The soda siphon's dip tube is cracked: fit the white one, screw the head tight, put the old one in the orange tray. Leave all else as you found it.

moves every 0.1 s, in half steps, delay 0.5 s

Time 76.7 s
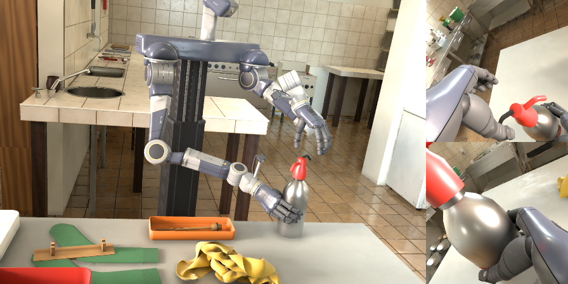C516 R588649575592538507508500400082t515498624i521594625m504596625r488596622l472592608e462624611 L589594575504600495437507577084t514503624i521403626m504404626r487404622l473404607e606588653

L497522503500496500500t500488500i500511500m500511500r500512500l500512503
L497544501500494500500t500489500m500511500r500512500l500512502
Rt501530500m500493500r500496500l501500500 L499560502498492499500t500489500i500510500m500512500r500512500l500510500
L499568504t500490500i500510500m500512500r500512500e494536525
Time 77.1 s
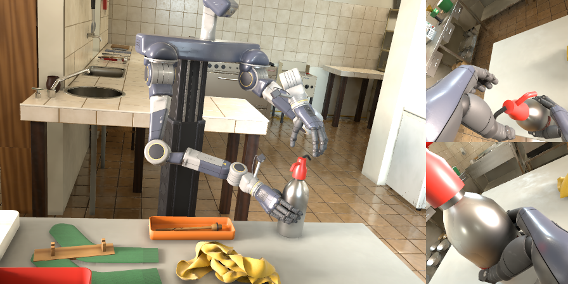C516 R588649575592538507508500400082t515498624i521594625m504596625r488596622l472592608e462624611 L587594575500600500437500578084t515502624i521403626m504404626r487404622l472404607e605587650

L497564503500498500500t500490500i500510500m500513500r500512500l500507499e496532526
L497548501t500491500i500512500m500513500r500512500l500510500
L497528501t500490500i500513500m500506500r500507500l500511500
L497514501t500497500i500505500m500502499r500505500l500504500
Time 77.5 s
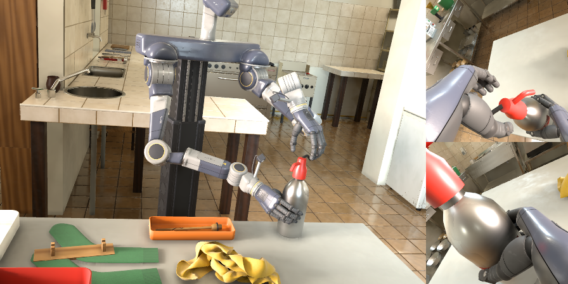C516 R588649575592538507508500400082t515498624i521594625m504596625r488596622l472592608e462624611 L587599575500600500435500576064t515492625i521413626m504414626r487414622l473416611e604590651

Lt501490498i500505498m501503498l500501500
L495506503t502479494i500510496m501507497
Lt503470491i499515496m501509497
hold
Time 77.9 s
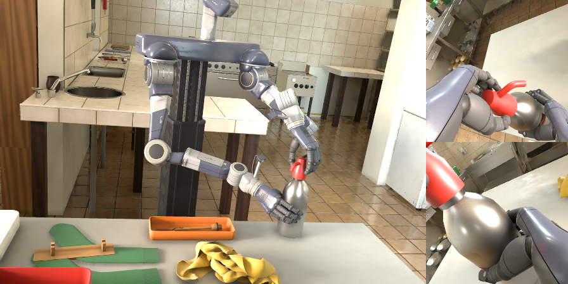C516 R588649575592538507508500400082t515498624i521594625m504596625r487596622l473592608e462624611 L587612575500600500433500574040t515482625i521425626m504427626r487428622l473426609e602597656

Rr500495501l499499500 L497502501500502500500i499517496m500511497r500502500l500502500
L497502501500514500500t504472492i500518496
Rl499501500 L497502501500530500500
L497502501502550501500
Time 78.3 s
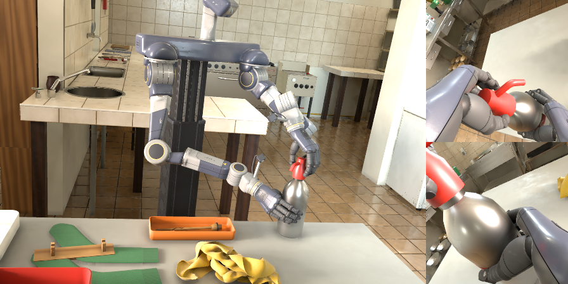C516 R588649575592538507508500400082t515498624i521594625m504596625r487596622l473592608e462624611 L587614575500600500433500574037t514480624i521427625m504429625r487433622l473431610e602598657

L497502501501564503500e521500539
L496502501499570502500
L495502503500572500500
L495502503500572500500
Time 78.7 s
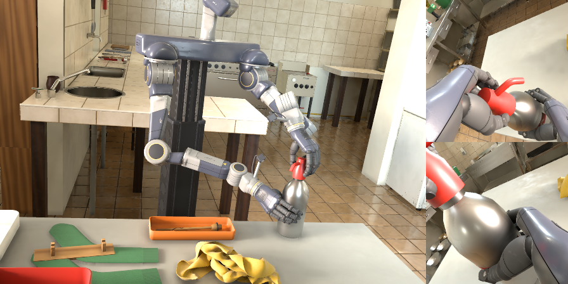C516 R588649575592538507508500400082t515498624i521594625m504596625r487596622l472591608e462624611 L587614575501600500439501579036t515479624i521427625m503429625r487435622l473432610e602598658

L495502503499570502500
L495502503499556502500
L495502503500540500500e507488498
L495502503500532500500t499472492i499518496m501509498
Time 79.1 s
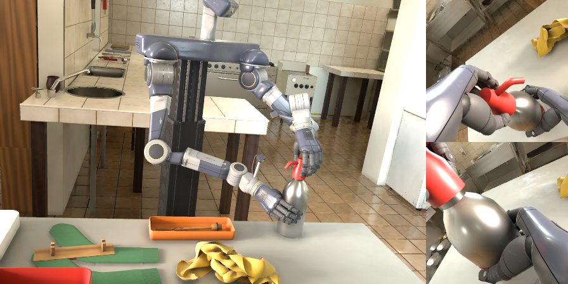C516 R588649575592538507507500400082t515498624i521594625m504596625r487596622l472593608e462624611 L587614575500600500480500598036t516479624i522427625m503429625r487435622l473433610e606598665

L495502503502532501500t497472491
L495502503502534501500
L492504504500534500500t494473491i501519495
L492502504500534500500
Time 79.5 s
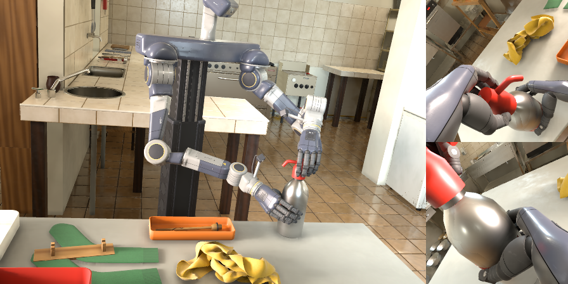C516 R588649575592538507507500400082t515498624i521594625m504596625r487596622l472593608e462624611 L587614575500600499524501597035t519479624i521426625m503430625r487435622l473433610e608597668

L492502504502532501500t490473492m502508498
L492502504502522501500
Lt487474492i501521496
hold
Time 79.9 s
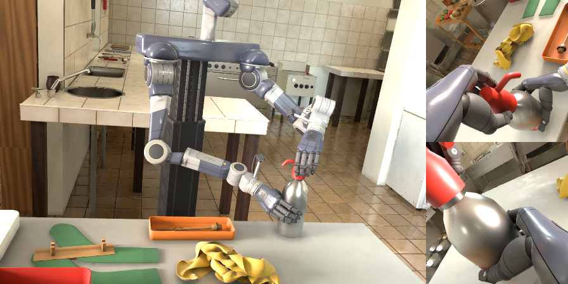C516 R588649575592538506507500400082t515498624i521594625m504596625r487596622l472593608e462624611 L587614575500600500545500589035t522478624i519425626m503431625r487435622l473433610e609595667

Lt485474491i501521495
Rt501522501i500486501m500495500r501497500l500499500 L494504504t494480495i501516497m501506499
R502500501502494501500t500507501i500495501m500498500r500499500l500499500 L494504504501502498500t496493499i501505499m501502499
R502500501502492501500t500499500i500501500m500501500r500501500l500501500 L494504504503496499500t500501500i500499500m500499500r500499500l500499500
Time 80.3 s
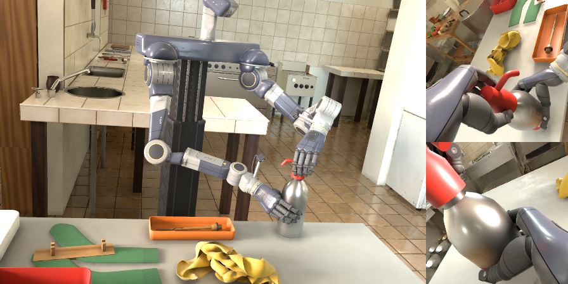C516 R587649575593538506506499400082t515498624i521594625m504596625r487596622l472593608e462624611 L587614575499600499558501581034t524477624i519425625m503431625r487435622l473433610e609594665

R500500500t500498500i500502500m500502500r500502500l500503499 L494504504502490501500t500502500i500498500m500498500r500497500l500497500
R497500501t500498500i500503500m500504500r500503500l500503499 L494500504502486501500t500503500i500497500m500496500r500496500l500496500
R487500500t500497500i500504500m500505500r500504500l500504498 L494488504500486500500t500503500i500496500m500496500r500495500l500495500e506492502
R471498499t500493499i500508500m500508500r500506500l500509495 L495472503500488500500t496512500i501489500m501489500r500487500l500483500
R446494499500502500500i500506500r500506500l500509495 L497446503501484498500t494518500i501482499m501480499r500480501l500480499
R425486496t500496499i500503500r500505500l500506497 L497422503501478498500t493518500m501479499r500481501l500481497
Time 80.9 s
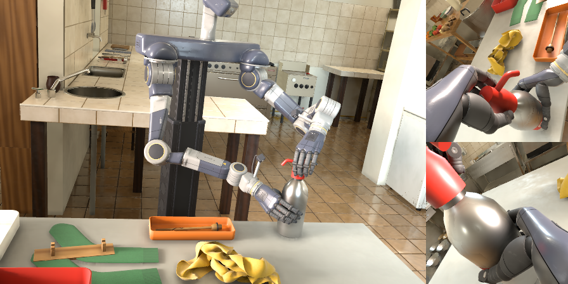C516 R588649575592538507508499400085t515496624i521595625m504597625r487597622l472592608e462624611 L587614575500600499556501583036t524479624i519424626m503431625r487435622l473433610e609594665

R417466495501502498500i500501500l500501500 L501412511496480499500t495511500i501493500m501487500r500485500
R420448494e425496509 L509416522492484499500m500496500r500491499l500495498
R423448495l500501500e426484488 L521440543483482501500
R429458497e430478483 L529468558477480499500t499500500i500501500m500501500
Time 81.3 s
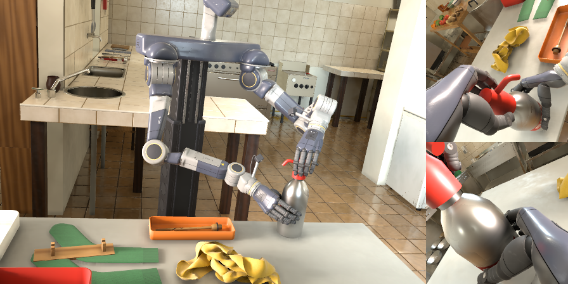C516 R585649575592538509509500400095t515491624i521601625m504602625r487601622l472598606e459624611 L587612575499600500547500588047t523483624i519419626m503424626r487428622l472425610e610593667

R447472501 L532482561475480498500
R466484501 L530484556477482499500
R483494501 L520490542485486499500e493526552
R494498500 L511494525492492499500
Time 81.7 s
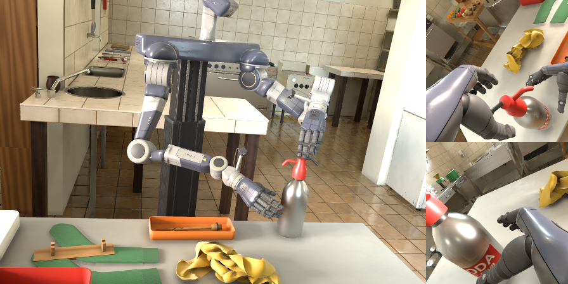C516 R569642573593537507507500400096t515487623i521605624m504606625r487606622l472603603e445626618 L588595578500600497533503594081t516501624i521405625m504405625r487407622l473408608e613586666

L504498512496496501500
L501498504
hold
hold
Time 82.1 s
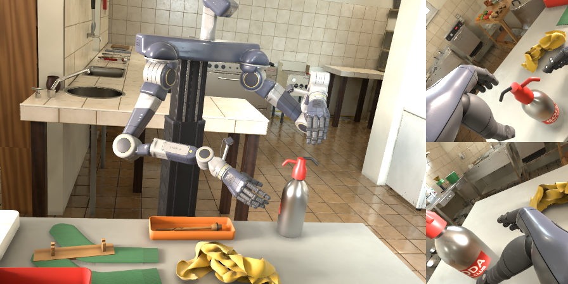C516 R557635573593537507507500400096t515487623i521605624m504606625r487606622l472603603e433623616 L595589589503598479519520596080t515501624i521406626m504405625r487405622l472405607e613595681

hold
hold
hold
hold
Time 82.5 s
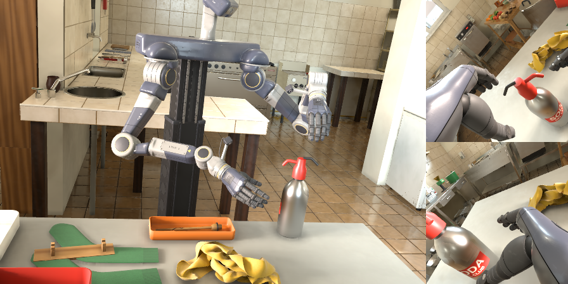C516 R557635573593537507508500400096t515487623i521605624m504606625r487606622l472603603e432622616 L596588592504597475515524596080t515501624i521406626m504405625r487405622l472405607e612597686

hold
hold
hold
hold
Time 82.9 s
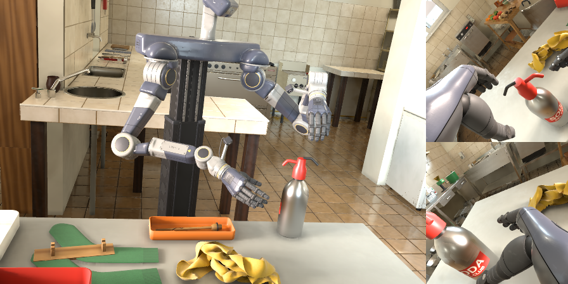C516 R557635573593537507508500400096t515487623i521605624m504606625r487606622l472603603e432622616 L596588592504597475515524596080t515501624i521406626m504405625r487405622l472405607e612597685

hold
hold
hold
hold
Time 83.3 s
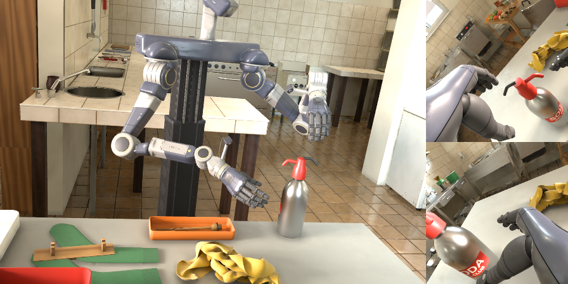C516 R557635573593537507508500400096t515487623i521605624m504606625r487606622l472603603e432622616 L596588592504597475515524596080t515501624i521406626m504405625r487405622l472405607e612597685

done
